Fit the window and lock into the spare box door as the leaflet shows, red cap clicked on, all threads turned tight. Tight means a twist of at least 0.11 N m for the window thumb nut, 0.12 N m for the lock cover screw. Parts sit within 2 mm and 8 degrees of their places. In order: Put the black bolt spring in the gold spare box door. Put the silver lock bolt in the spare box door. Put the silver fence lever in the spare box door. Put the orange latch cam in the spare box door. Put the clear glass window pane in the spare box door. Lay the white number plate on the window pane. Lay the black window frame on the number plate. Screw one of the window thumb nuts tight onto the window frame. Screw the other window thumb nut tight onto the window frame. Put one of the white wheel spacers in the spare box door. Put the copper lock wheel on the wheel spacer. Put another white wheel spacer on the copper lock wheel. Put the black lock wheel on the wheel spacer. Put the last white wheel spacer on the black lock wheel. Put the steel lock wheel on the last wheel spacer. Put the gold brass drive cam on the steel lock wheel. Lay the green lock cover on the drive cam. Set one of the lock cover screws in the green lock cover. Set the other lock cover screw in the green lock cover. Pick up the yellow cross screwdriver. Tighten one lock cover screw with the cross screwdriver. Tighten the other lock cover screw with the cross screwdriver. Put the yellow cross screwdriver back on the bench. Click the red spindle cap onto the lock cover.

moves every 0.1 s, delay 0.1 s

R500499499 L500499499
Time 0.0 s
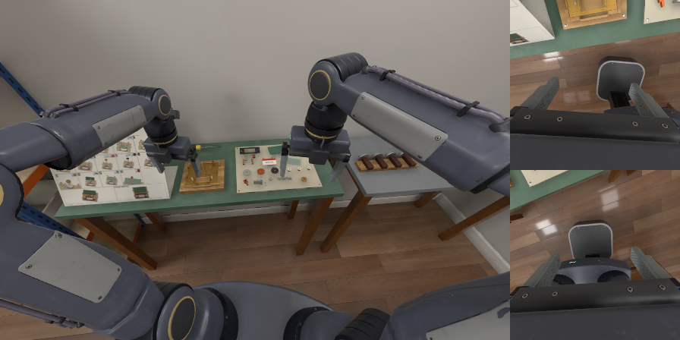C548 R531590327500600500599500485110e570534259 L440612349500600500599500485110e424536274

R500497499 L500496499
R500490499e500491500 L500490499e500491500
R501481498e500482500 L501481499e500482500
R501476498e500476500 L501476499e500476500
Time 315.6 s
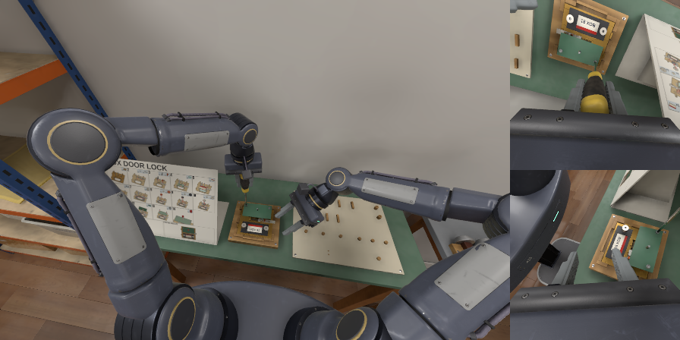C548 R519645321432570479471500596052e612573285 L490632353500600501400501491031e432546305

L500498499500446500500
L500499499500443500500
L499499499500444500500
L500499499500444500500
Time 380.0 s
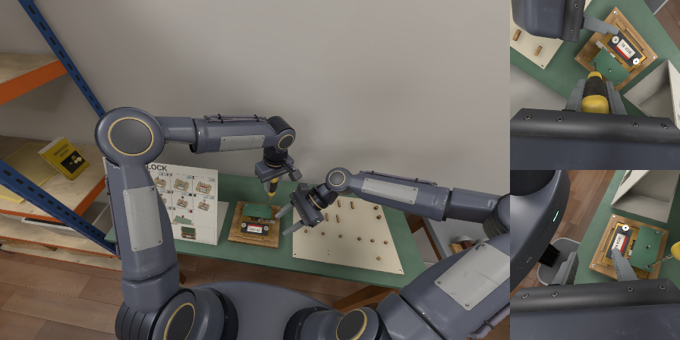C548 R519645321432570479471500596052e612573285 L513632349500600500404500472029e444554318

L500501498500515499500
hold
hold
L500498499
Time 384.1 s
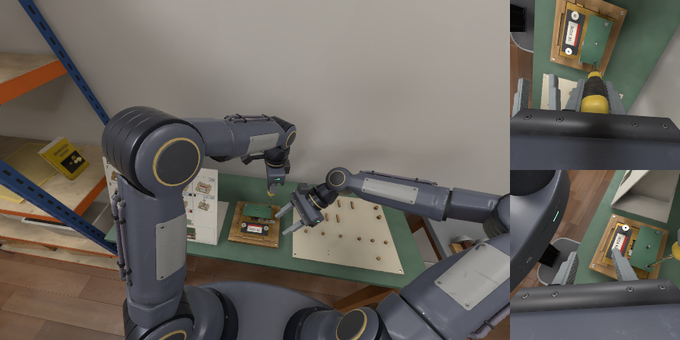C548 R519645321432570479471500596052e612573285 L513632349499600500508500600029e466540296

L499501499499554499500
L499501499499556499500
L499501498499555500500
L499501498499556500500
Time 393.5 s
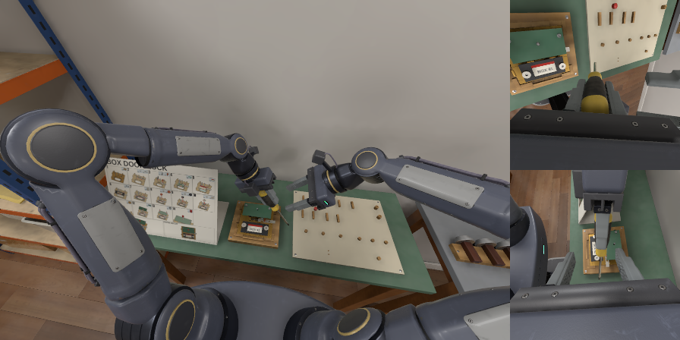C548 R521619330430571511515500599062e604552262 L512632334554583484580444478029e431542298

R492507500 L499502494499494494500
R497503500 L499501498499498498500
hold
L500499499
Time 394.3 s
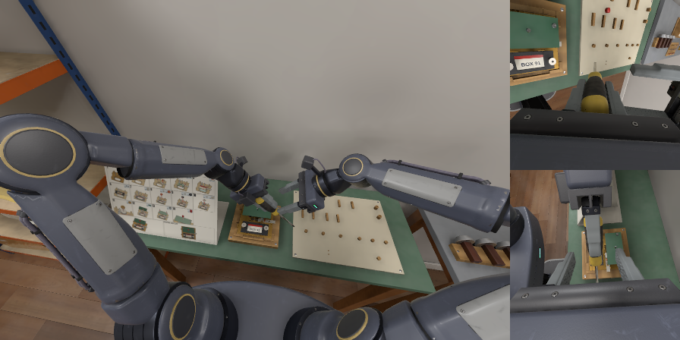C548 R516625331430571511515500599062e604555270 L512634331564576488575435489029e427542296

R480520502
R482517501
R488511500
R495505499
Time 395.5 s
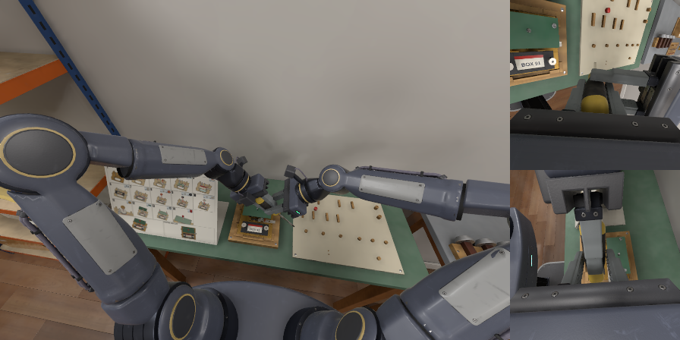C548 R508633332430571511516500599033e602557279 L512634331564576488575435489029e427542296

hold
hold
R500499500500500500500
hold
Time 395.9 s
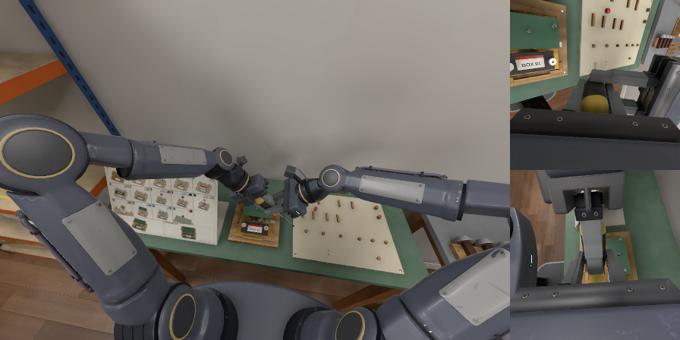C548 R508633332430571511516500599033e602557279 L511634331564576488575435489029e427542296

hold
hold
L500500498500500500521
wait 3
L499499499
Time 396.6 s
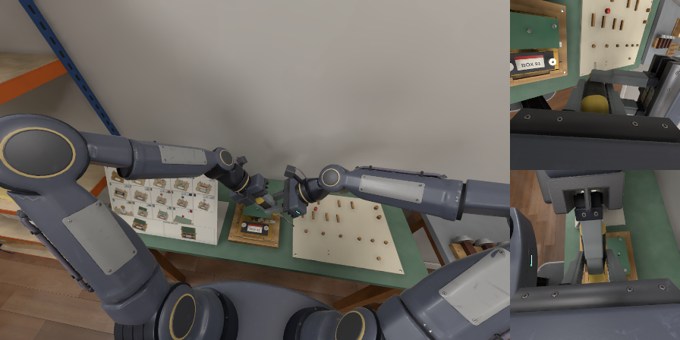C548 R508633332430570511516500599033e602557279 L512634331564576488575435489039e427542296

hold
L497496500
L492490500
L485481501
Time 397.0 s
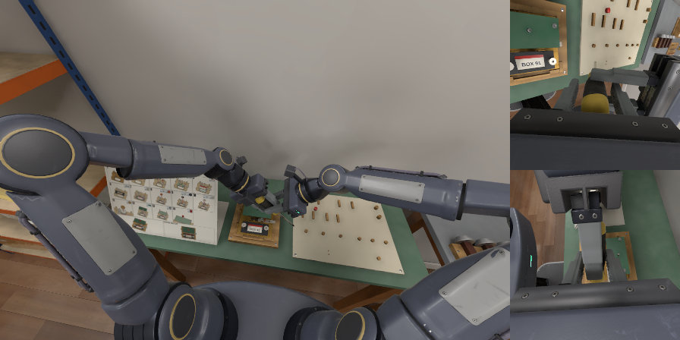C548 R508633332430570511516500599033e602557279 L511633331564576488575435489050e426542294

L477473503501501499500
R498501502500500499500 L473468504
R496504510500500498500 L471467504
R493509523500501494500 L465468502
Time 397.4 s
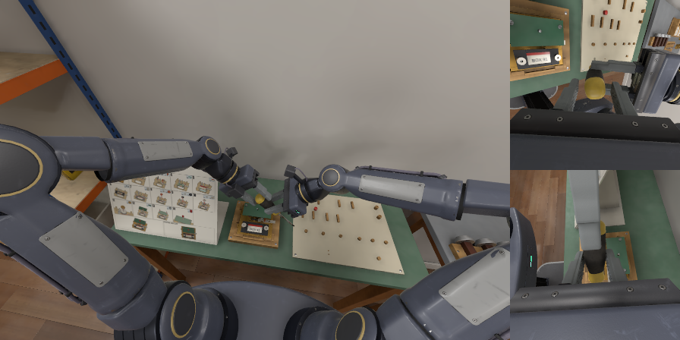C548 R508634333430571511516500599033e601558281 L502622333565575488574434488050e423539283

R491516536501502486500 L457472499
R488521545501502479500 L450475497
R487524548502503474500 L447477495
R488527549502503472500 L446478495
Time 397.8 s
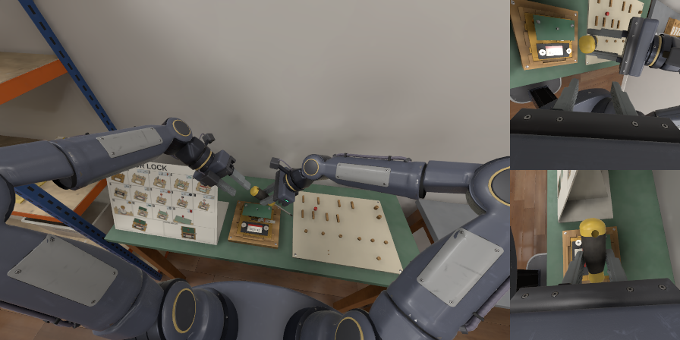C548 R505640346443581512517497599033e589556291 L486612333565575488574434488050e422537273

R488529548503503472500 L445479494
R488530546503502475500 L446479494
R486530544503501478500 L448479494
R485532543502501482500 L456483495
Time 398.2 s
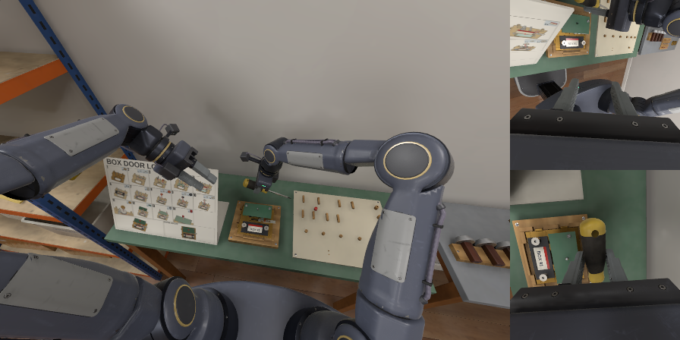C548 R499653368481597515517488598033e555562310 L461602331565575488574434488050e424535262

R484533542502500486500 L469488497
R484534541501500490500 L483493498
R482535541501500493500 L493496498
R484534533
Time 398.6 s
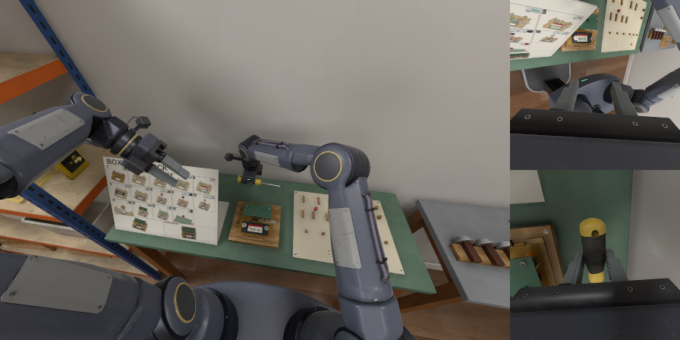C548 R493665383499599517514484598033e540575319 L450597330565575488574434488050e424535261

R490530520501500499500
R497524509
R500517503
R501509500
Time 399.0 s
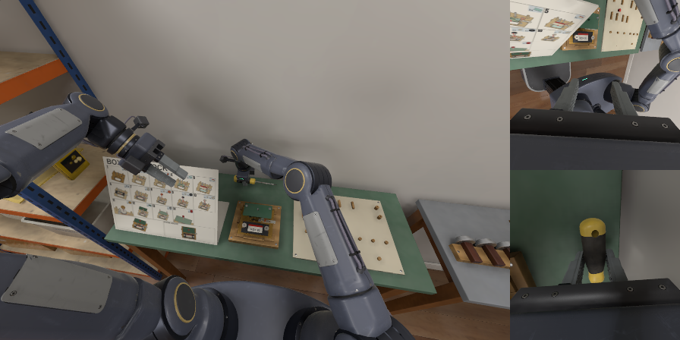C548 R488678393502599517514483598033e531592323 L449597330565575488574434488050e424535261

hold
R501500498
hold
hold
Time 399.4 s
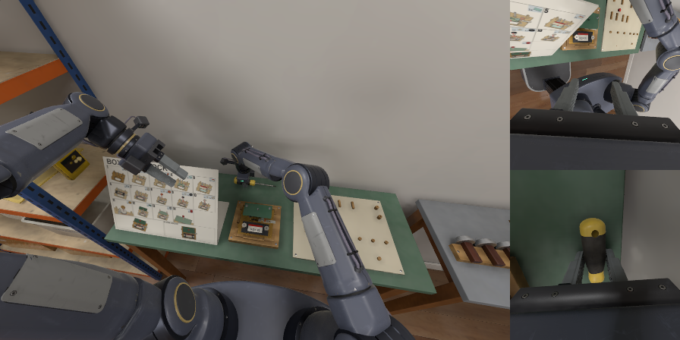C548 R489680394502598517514483597033e530594324 L449597330565575488574434488050e424535261

R501499499
hold
L502499499
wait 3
R501499499500500500510
hold
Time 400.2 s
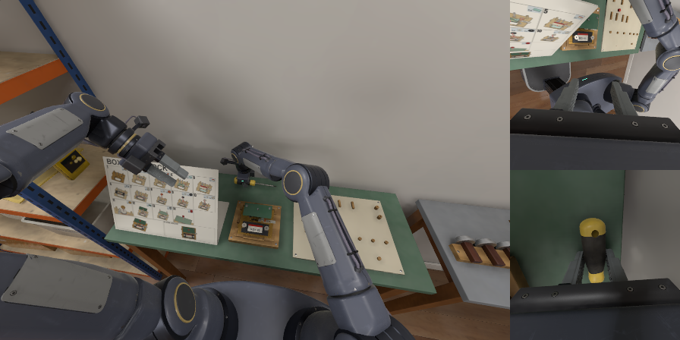C548 R489680394502599517514483597033e530594324 L450597330565575488574434488050e424535261

hold
hold
hold
hold
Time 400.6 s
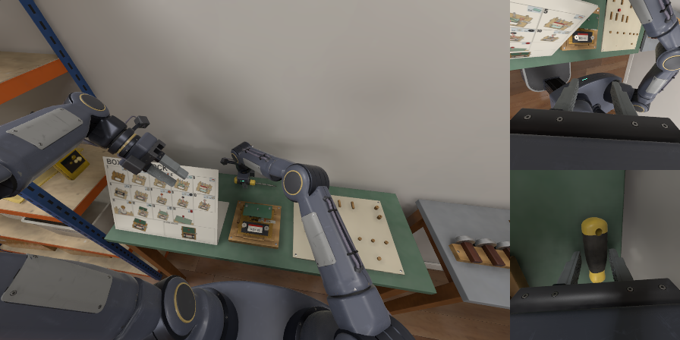C548 R489680394502599517514483598043e530594324 L450597330565575488574434488050e424535261

R500495499
R500487499
R501476499501500500480
R501468498
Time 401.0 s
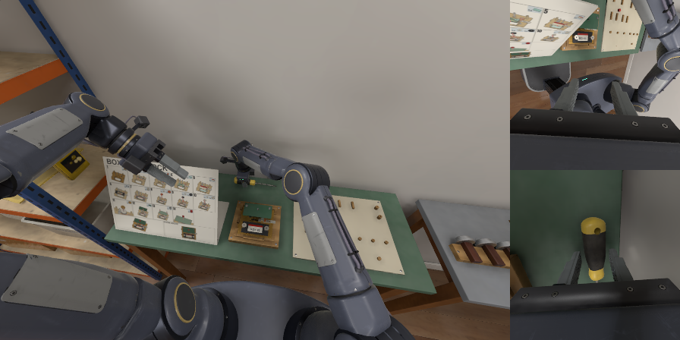C548 R488676394502598517514482597043e531591323 L450597330565575488574434488050e424535261

R504464497
R508464496499499500500
R519470491498496500500
R533482483497494500500
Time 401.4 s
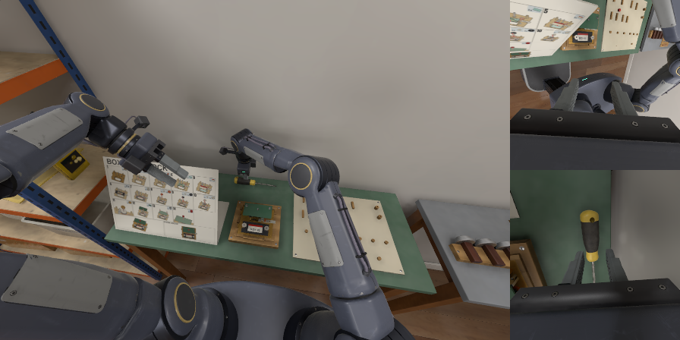C548 R492662392502599517512483598023e535582321 L450597330565575488574434488050e424535261

R546493477497492500500e546472493
R552500474497490500500
R553504473496489500500
R553505473496490500500
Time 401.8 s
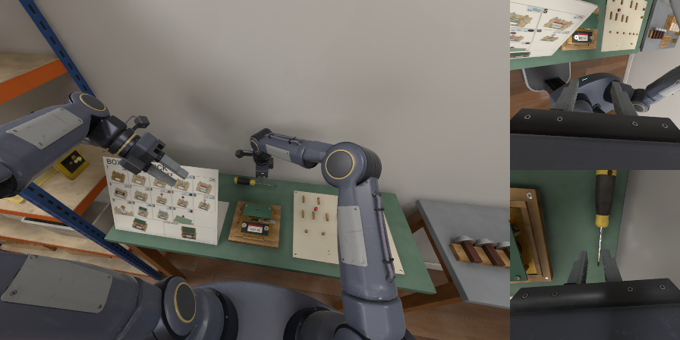C548 R508661384500599514501486599023e549573318 L449597330565575488574434488050e424535261

R554504473496490500500
R554504473496490500500
R553504473496490499500
R554505473497489499500
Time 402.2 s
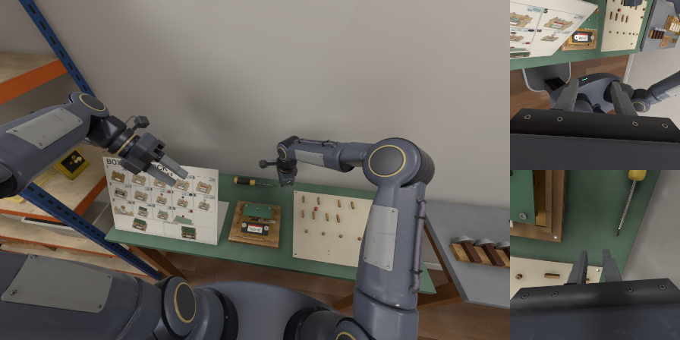C548 R533663371499600507484493599023e571565310 L449597330565575488574434488050e424535262

R553504474497490499500
R554504474496490499500
R551506475496490499500
R547510476497491499500 L501500499
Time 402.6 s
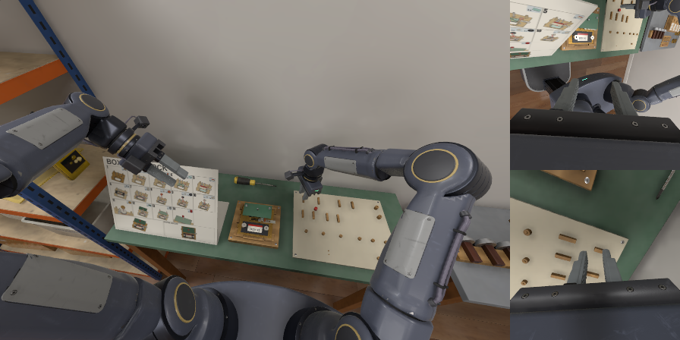C548 R554666361499600503470497595023e584562302 L449597330565575488574434488050e424535262

R536514481498493499500
R519517489
R507515496
R501509499499500500500
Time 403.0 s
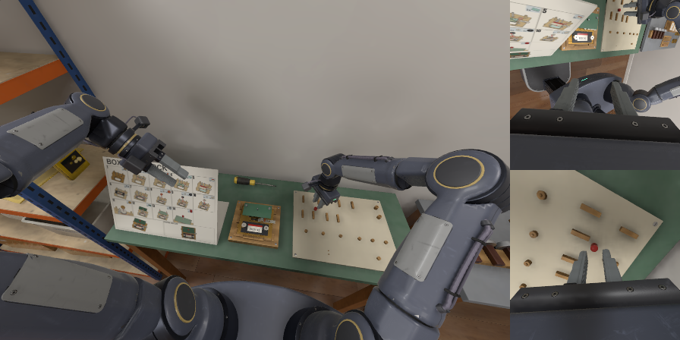C548 R564672356500600501464499593023e589564300 L450597330565575488574434488050e424535262

R500501499
hold
L500499498
hold
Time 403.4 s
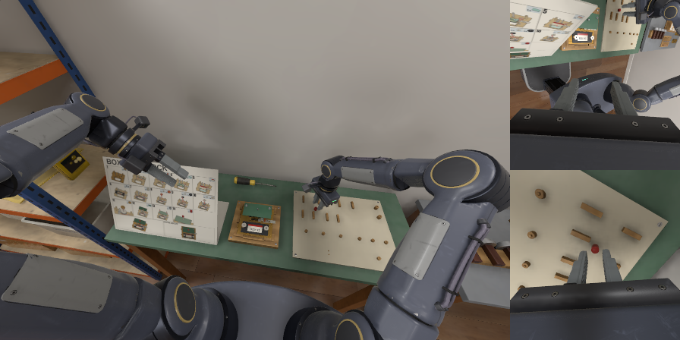C548 R564672356499600500464500593023e589564300 L449597330565575488574434488050e424535262

R500501500
R500507500
R500514499
R500515499
R500513499
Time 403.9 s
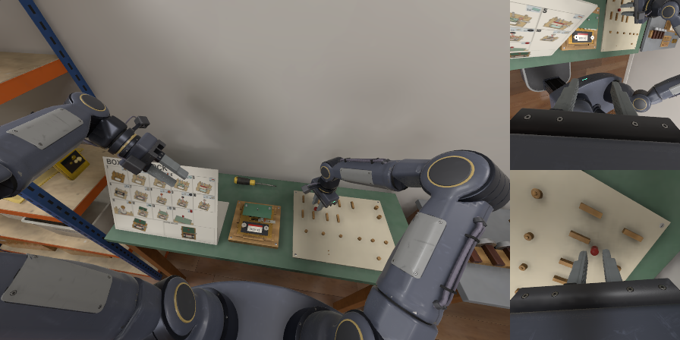C548 R564676356499600500464500593023e589567303 L449597330565575488574434488050e424535262

R500507499
hold
hold
R500499499501500500484
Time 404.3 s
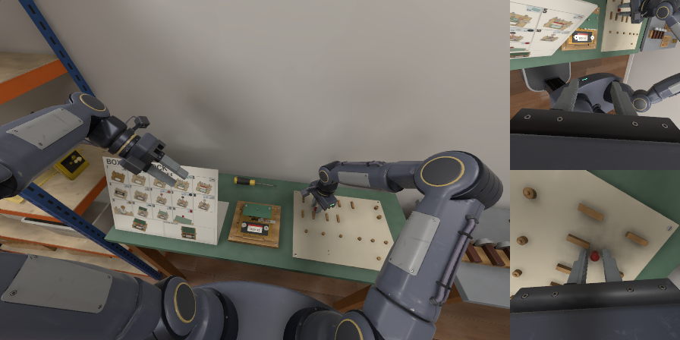C548 R564679356499600500464500593023e589568303 L449597330565575488574434488050e424535262

hold
hold
hold
hold
hold
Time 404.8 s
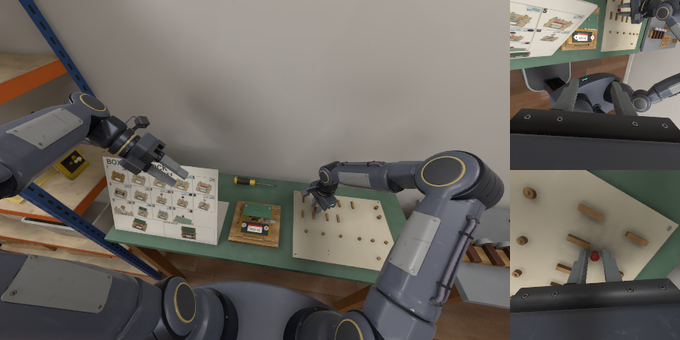C548 R564679356499600501464499593023e589567303 L449597330565575488574434488050e424535262

hold
hold
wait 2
R500493499
R500484499
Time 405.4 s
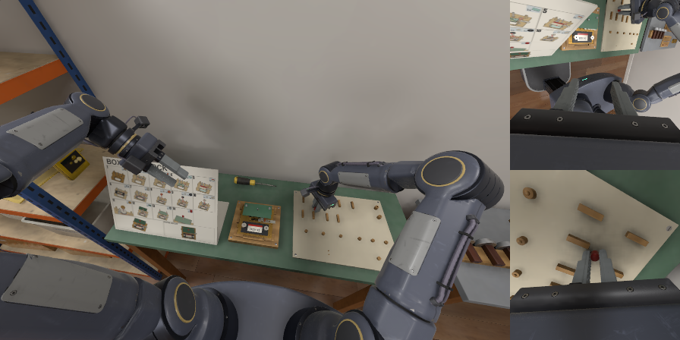C548 R564679356499600501464499593013e589567303 L449597330565575488574434488050e424535262

R498471499
R494463498500501499500
R482464497499504500500
R468470495499508500500
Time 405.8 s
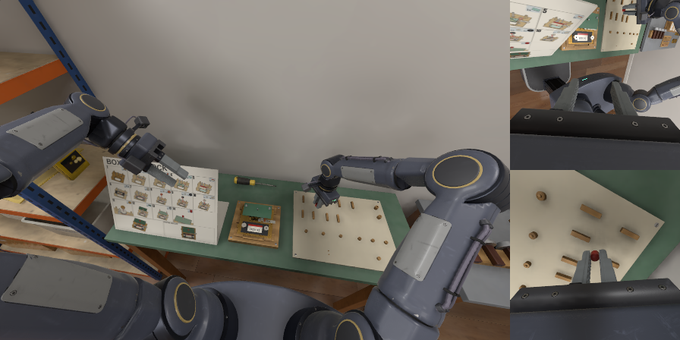C548 R562667356500600501465499594013e587560298 L449597330565575488574434488050e424535262

R457482494500511500500
R451492493500512500500e477495508
R447499492500512500500e475499512
R448500492500512500500
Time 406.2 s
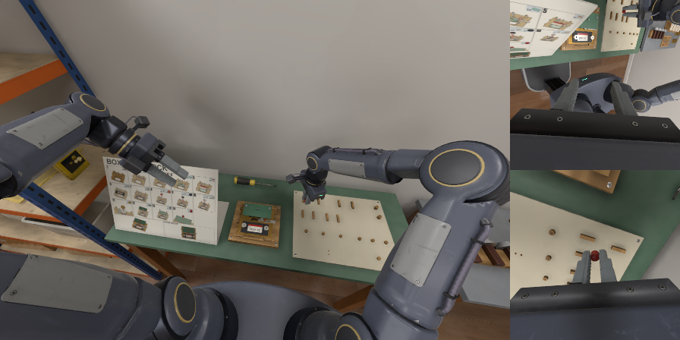C548 R547661354500600500478500597013e581557299 L450597330565575488574434488050e424535262

R448500492500513500500
R448499492500513500500
R447499492500513501500
R447499492500512501500
